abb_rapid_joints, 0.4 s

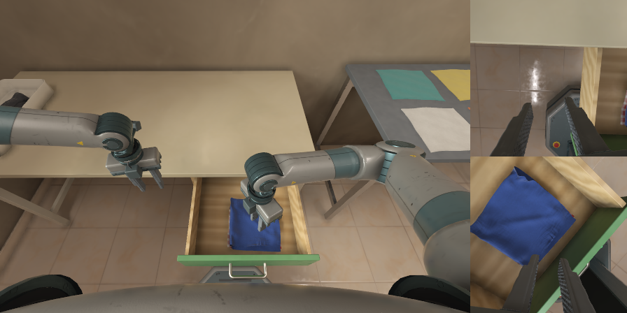R joints 56 25 -90 131 -116 100 -17, 327 -72 851, -12 -4 -99, -85 -51 12, 30. L joints 87 55 -114 129 -108 71 -92, 435 276 890, -2 0 -100, 19 -98 0, 48. Torso joints 785. Base. Head 0 55. Camera 127 1 1499, 57 0 -82, 0 -100 0
T_ROB_R: MoveAbsJ [55.7,25.5,-89.7,131.0,-116.1,99.8,-16.8], vmax, fine, tool0;
T_ROB_R: g_MoveTo 29.8;
T_ROB_L: MoveAbsJ [86.9,55.3,-114.4,129.0,-108.3,70.6,-92.2], vmax, fine, tool0;
T_ROB_L: g_MoveTo 48.2;
Set_torso [784.9];
Set_base [0.0,0.0,0.0];
Set_head [0.1,54.9];

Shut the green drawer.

T_ROB_R: MoveAbsJ [51.9,23.1,-92.2,135.0,-117.1,100.0,8.4], vmax, fine, tool0;
T_ROB_L: MoveAbsJ [89.3,59.2,-114.0,125.5,-105.1,70.6,-97.9], vmax, fine, tool0;
Set_torso [786.0];
Set_head [0.2,54.9];
